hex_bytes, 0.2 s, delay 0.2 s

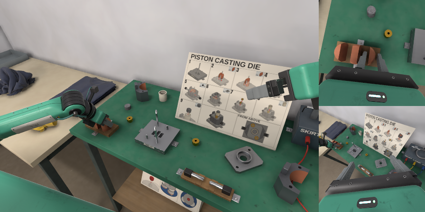R 218 231 330, -15 66 74, 98 -1 21, 110. L -280 573 643, 26 87 43, 85 1 -53, 31. Base. Camera 622, -5 61 79, 100 9 0

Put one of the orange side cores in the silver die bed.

8008008008008008000007F48067FC800800800FFF800800800
